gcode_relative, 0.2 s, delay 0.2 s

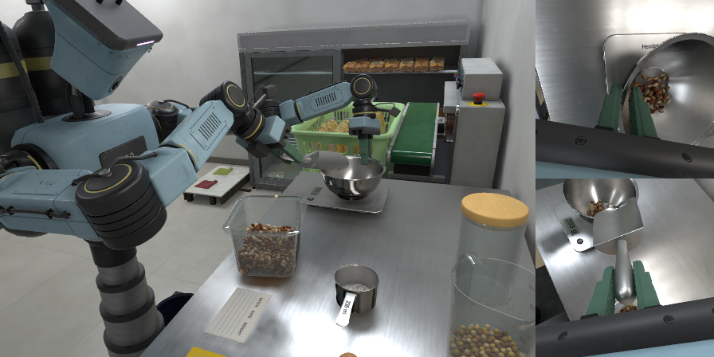R 439 153 204, 44 57 -69, 90 -35 28, 22. L 551 460 95, 12 -33 -93, -26 -92 29, 12. Camera 726 -614 498, -38 84 -38, 92 39 -7

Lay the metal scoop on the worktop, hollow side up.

T1 G91 G1 X-3.0 Y6.8 Z-0.1 A2.4 B0.2 C-7.5 S0.0
T2 G91 G1 X0.0 Y0.0 Z0.0 A0.0 B0.0 C0.0 S32.4
